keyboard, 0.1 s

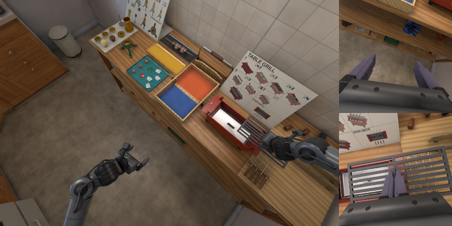R 501 739 146, 35 87 35, 72 0 -70, 6. L -152 752 75, 36 84 41, 81 -6 -59, 94. Base. Head -2 69. Camera 934, 0 93 36, 100 0 0

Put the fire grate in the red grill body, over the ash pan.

R> a17 w16 x6
